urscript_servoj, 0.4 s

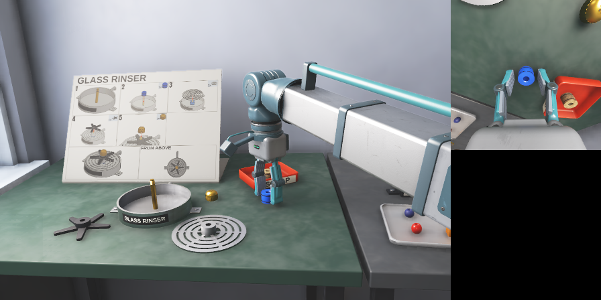R joints 25 98 126 126 0 -98 -93, 688 -298 20, 0 0 -100, 93 -37 0, 46. Torso joints 514. Base. Camera 270 370 362, 59 -75 -29, -79 -61 -6
servoj([0.4368, 1.7160, 0.126, 0.126, -0.0018, -1.7173, -1.6253])
rq_move(133)
set_torso([0.514])
set_base([0.000, 0.000, 0.0000])

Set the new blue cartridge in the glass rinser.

rq_move(255)
